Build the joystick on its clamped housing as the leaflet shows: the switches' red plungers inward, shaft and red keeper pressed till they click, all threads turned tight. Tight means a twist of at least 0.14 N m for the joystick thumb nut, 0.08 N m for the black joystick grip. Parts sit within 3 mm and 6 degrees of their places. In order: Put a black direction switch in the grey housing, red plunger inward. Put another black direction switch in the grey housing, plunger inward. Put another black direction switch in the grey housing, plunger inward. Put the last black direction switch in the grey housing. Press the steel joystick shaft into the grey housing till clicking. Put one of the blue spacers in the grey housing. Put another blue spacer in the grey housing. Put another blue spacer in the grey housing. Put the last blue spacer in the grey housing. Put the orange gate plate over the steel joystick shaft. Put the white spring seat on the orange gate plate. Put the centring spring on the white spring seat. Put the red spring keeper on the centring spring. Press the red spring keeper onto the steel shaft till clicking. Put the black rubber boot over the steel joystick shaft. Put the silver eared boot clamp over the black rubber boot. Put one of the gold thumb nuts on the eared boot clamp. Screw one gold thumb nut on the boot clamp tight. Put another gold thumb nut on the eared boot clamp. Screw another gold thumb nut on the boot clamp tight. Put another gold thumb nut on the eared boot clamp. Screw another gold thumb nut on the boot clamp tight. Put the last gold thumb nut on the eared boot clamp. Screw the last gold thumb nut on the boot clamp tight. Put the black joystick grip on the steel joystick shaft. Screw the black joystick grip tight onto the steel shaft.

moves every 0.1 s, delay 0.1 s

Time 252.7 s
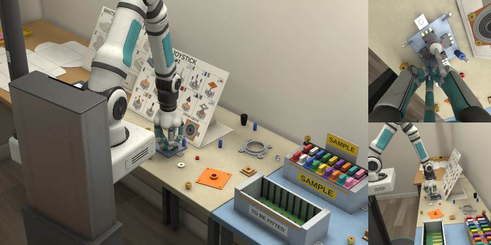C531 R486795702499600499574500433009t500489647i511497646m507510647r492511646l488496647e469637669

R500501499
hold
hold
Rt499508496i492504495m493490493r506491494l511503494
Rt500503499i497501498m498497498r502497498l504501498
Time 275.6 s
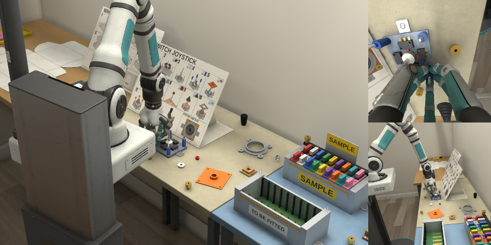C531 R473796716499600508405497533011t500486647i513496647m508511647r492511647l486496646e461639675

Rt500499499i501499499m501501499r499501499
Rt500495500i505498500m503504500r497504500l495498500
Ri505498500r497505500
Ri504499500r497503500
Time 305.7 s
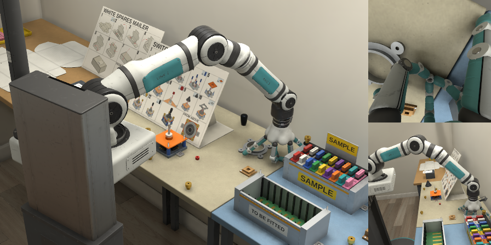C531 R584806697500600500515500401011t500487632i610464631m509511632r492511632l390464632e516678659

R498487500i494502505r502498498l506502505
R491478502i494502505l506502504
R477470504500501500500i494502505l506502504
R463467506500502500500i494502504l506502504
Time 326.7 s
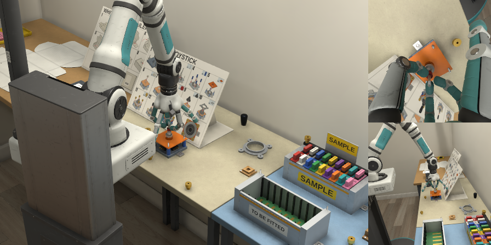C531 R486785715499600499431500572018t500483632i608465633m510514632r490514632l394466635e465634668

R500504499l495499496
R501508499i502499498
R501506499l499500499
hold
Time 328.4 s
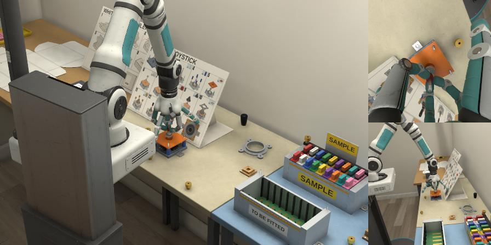C531 R486787715499600499431500572010t500487632i606466635m508511632r492511632l394466635e466636670

Ri494502504l506502504
Rt500506495i494502504m496495496r503495496l506502504
Rt500507494i493502504m496494495r504494495l507502504
Rt500508494i493502504m495494495l507502504
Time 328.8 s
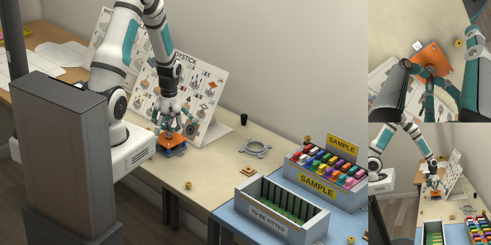C531 R486787715499600499431500572010t500487632i598468640m508511632r492511632l402468640e466636669

Rt500506496i496501502m497495496r503496496l504501502
Rt500502499i502500499m499499499r501499499l498500499
Rt500499500i505499497m500501500r500501500l495499497
Rm500501500r499501500
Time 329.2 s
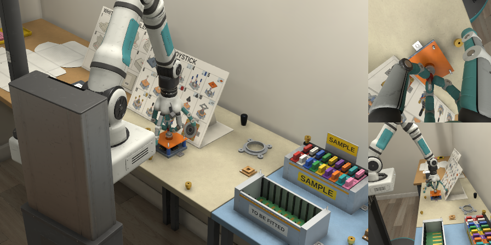C531 R486787715499600499431500572012t500487633i597469641m509512633r492511633l403469641e465636669

Rt500499499m501501499
Rt500499499m501501499r499501499
Rt500497499m502502499r498502499
Rt500495499i504498497m502503500r497504500l496498497
Rt500496500i508497494l492497494
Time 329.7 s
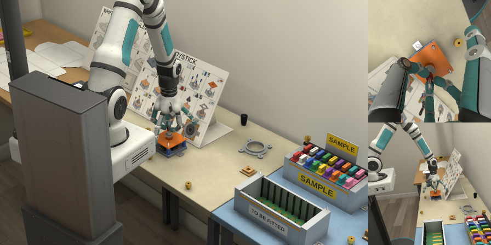C531 R486786716499600499431500572016t500484632i599468639m510513632r491513632l401468639e465636669

Ri509497493l491496493
Ri508497494l492497494
Ri506498496l494498495
Ri504498496l496499496
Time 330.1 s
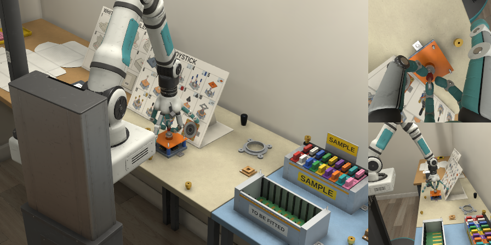C531 R486786716499600499431500572022t500481632i609465632m511515632r488516633l391464632e465636669

Ri502499498l497499498
Ri502499498
R500498498t500498500i503499498m501502500r499501500
R500492498t500497500i503499497m502503500r498502500
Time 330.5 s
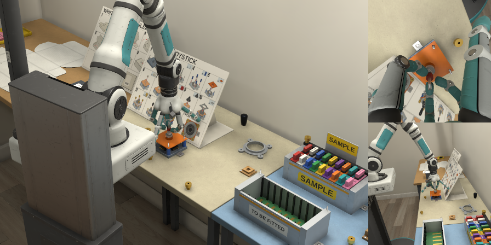C531 R486786715499600499431500572023t500481632i611464631m511515632r488516633l387463629e465635669

R500485499i501500499
R499477500
R495473502
R480478511
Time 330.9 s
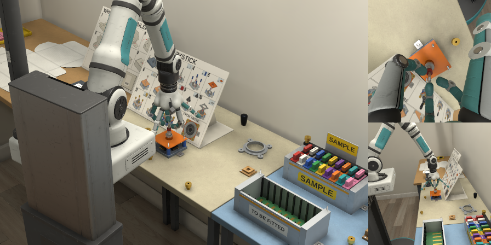C531 R486779716499600499431500572028t500478633i613463629m513518632r487518633l387463629e462631664

R464486521500499500500
R455495528
R453501530501500500500
R452505528501500500500
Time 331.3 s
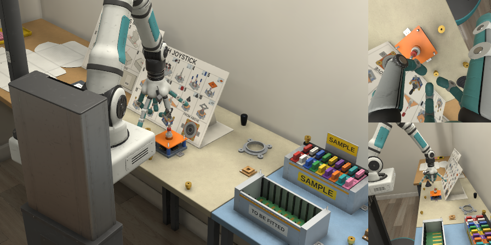C531 R470774726500600499431501572029t500478633i613463629m513518632r487518633l387463629e453631667

R451506527
R451507527
R452508528
R454510527
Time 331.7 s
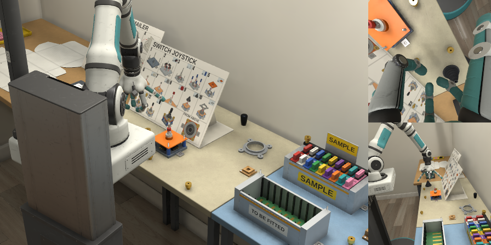C531 R448778739501600499431501572029t500478633i613463629m513518632r487518633l387463629e443637676

R456512524
R463516519
R471520514
R484519507
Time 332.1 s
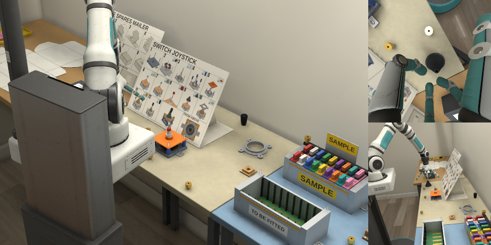C531 R430784749501600499431501572029t500478633i613463629m513518632r487518633l387463629e435645684

R494515502
R499508499
hold
hold
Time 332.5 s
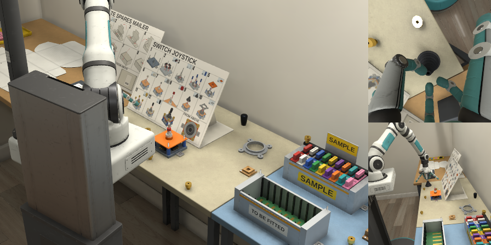C531 R427790751500600500431500572029t500478633i613463629m513518632r487518633l387463629e434648687

hold
R502504499
R504509499
R503511499
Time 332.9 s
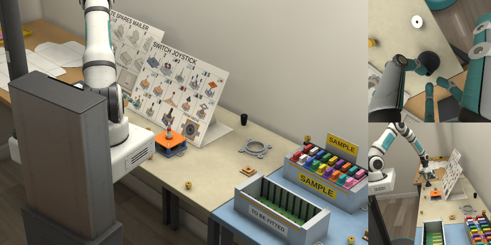C531 R428792751500600500430500572029t500478633i613463629m513518632r487518633l387463629e435650688

R501510499
R500506499
hold
hold
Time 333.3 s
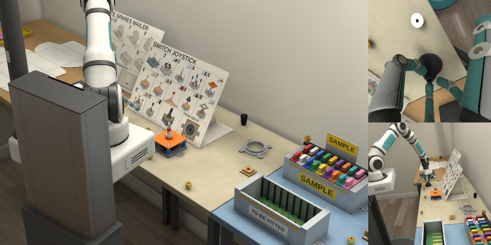C531 R428796751500600500431500572029t500478633i613463629m513518632r487518633l387463629e435652689

hold
Rt500504500m498498500r502497500
Rt500505500m497496500r503496500
Rt500505500r503496500
Rt500505500m497496500r503496500
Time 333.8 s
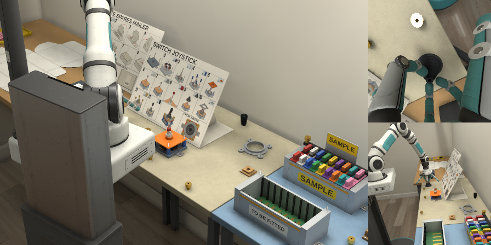C531 R428796751500600500431500572022t500482633i613463629m511516633r489515633l387463629e435652689

Rt500500499m500499500r501499500
Rt500502498i498500501m499498498r502498498l501501501
Rt500504496i494502505m497497496r503496496l505502505
Rt500505496i494502505l506502505
